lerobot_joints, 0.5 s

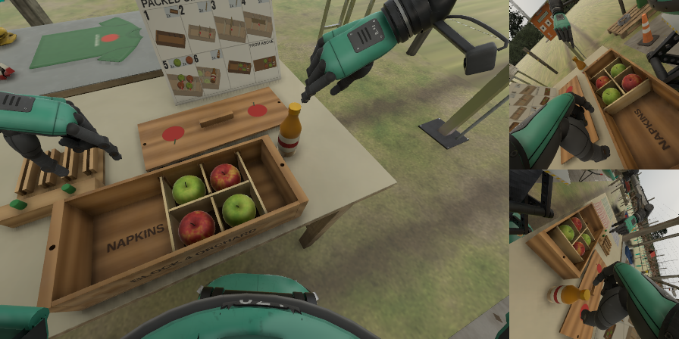R joints 107 59 -90 107 124 -62 -80, 479 -109 213, 37 16 -91, -41 91 0, 33, tips 15 14 124, 15 80 125, 6 44 74, -10 40 66, -22 39 60. L joints 90 110 -75 132 123 -67 -46, 319 306 179, -1 0 -100, -44 90 1, 47, tips 16 -4 125, 15 -90 126, 6 -43 75, -10 -40 66, -22 -39 60. Torso joints 235. Base. Head 3 49. Camera 134 4 453, 55 3 -83, 5 -100 -1
{"right_j1.pos": 106.6, "right_j2.pos": 58.5, "right_j3.pos": -89.8, "right_j4.pos": 106.7, "right_j5.pos": 124.4, "right_j6.pos": -62.5, "right_j7.pos": -79.5, "right_grip.pos": 35, "right_thumb_x.pos": 15.1, "right_thumb_y.pos": 13.6, "right_thumb_z.pos": 124.3, "right_index_x.pos": 15.0, "right_index_y.pos": 80.0, "right_index_z.pos": 125.5, "right_middle_x.pos": 6.3, "right_middle_y.pos": 43.7, "right_middle_z.pos": 74.0, "right_ring_x.pos": -9.9, "right_ring_y.pos": 40.0, "right_ring_z.pos": 66.5, "right_little_x.pos": -21.6, "right_little_y.pos": 39.2, "right_little_z.pos": 60.1, "left_j1.pos": 89.6, "left_j2.pos": 110.3, "left_j3.pos": -74.9, "left_j4.pos": 132.4, "left_j5.pos": 123.0, "left_j6.pos": -67.0, "left_j7.pos": -45.8, "left_grip.pos": 49, "left_thumb_x.pos": 15.6, "left_thumb_y.pos": -4.0, "left_thumb_z.pos": 124.6, "left_index_x.pos": 15.2, "left_index_y.pos": -89.6, "left_index_z.pos": 125.6, "left_middle_x.pos": 6.1, "left_middle_y.pos": -43.2, "left_middle_z.pos": 74.6, "left_ring_x.pos": -9.6, "left_ring_y.pos": -40.2, "left_ring_z.pos": 65.9, "left_little_x.pos": -21.5, "left_little_y.pos": -38.9, "left_little_z.pos": 59.6, "t1.pos": 234.9, "forward.pos": 0.0, "left.pos": 0.0, "turn_left.pos": 0.0, "pan.pos": 2.9, "tilt.pos": 48.6}

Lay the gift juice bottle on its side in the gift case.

{"right_j1.pos": 104.3, "right_j2.pos": 54.0, "right_j3.pos": -90.0, "right_j4.pos": 105.8, "right_j5.pos": 121.7, "right_j6.pos": -58.5, "right_j7.pos": -78.7, "right_grip.pos": 35, "right_thumb_x.pos": 15.1, "right_thumb_y.pos": 13.5, "right_thumb_z.pos": 124.3, "right_index_x.pos": 15.0, "right_index_y.pos": 80.2, "right_index_z.pos": 125.5, "right_middle_x.pos": 6.3, "right_middle_y.pos": 44.3, "right_middle_z.pos": 74.3, "right_ring_x.pos": -10.7, "right_ring_y.pos": 40.0, "right_ring_z.pos": 66.1, "right_little_x.pos": -20.8, "right_little_y.pos": 39.2, "right_little_z.pos": 59.9, "left_j1.pos": 89.7, "left_j2.pos": 110.3, "left_j3.pos": -74.9, "left_j4.pos": 132.4, "left_j5.pos": 123.0, "left_j6.pos": -67.0, "left_j7.pos": -45.8, "left_grip.pos": 50, "left_thumb_x.pos": 15.6, "left_thumb_y.pos": -4.1, "left_thumb_z.pos": 124.6, "left_index_x.pos": 15.0, "left_index_y.pos": -89.8, "left_index_z.pos": 125.6, "left_middle_x.pos": 6.1, "left_middle_y.pos": -43.3, "left_middle_z.pos": 73.8, "left_ring_x.pos": -9.7, "left_ring_y.pos": -40.2, "left_ring_z.pos": 65.6, "left_little_x.pos": -21.4, "left_little_y.pos": -38.9, "left_little_z.pos": 59.7, "t1.pos": 234.9, "forward.pos": 0.0, "left.pos": 0.0, "turn_left.pos": 0.0, "pan.pos": 2.9, "tilt.pos": 48.6}
